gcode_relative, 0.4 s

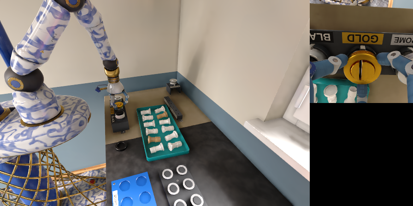R 349 188 875, -1 2 -100, 33 94 2, 50, tips 0 -31 145, 30 17 145, -29 18 145. Base. Camera 470 -600 1354, 10 84 -53, 99 -14 -3

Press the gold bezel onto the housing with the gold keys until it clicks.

G91 G1 X0.0 Y0.0 Z0.0 A0.0 B0.0 C0.0 S58.1
M100 (thumb) 0.0 -36.0 14.6
M100 (index) 42.2 24.6 23.9
M100 (middle) -41.5 25.3 22.9
